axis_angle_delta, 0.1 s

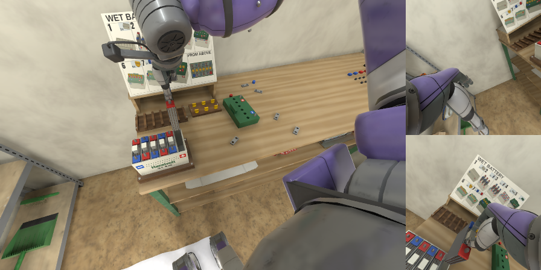R 473 -100 1117, 1 0 -100, 98 -18 0, 6, tips 15 32 124, 15 61 126, 6 45 62, -10 42 56. L 331 398 1095, 0 0 -100, -100 0 0, 96, tips 15 12 123, 21 -106 124, 4 -106 125, -13 -107 122. Base. Head -27 53. Camera 122 -34 1370, 53 -28 -80, -46 -89 0

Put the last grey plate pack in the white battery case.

right position: -4.1 0.8 0.9; rotation: -0.27 0.96 -0.04 0.4; gripper: 0.0; thumb: 0.2 2.2 -0.8; index: 0.4 -2.1 -0.9; middle: 0.0 -0.1 0.1; ring: 0.0 0.0 0.0
left position: 0.0 0.0 0.1; rotation: 0.47 -0.88 0.02 0.1
base: 0.0 0.0 0.0
head: 0.1 -0.1
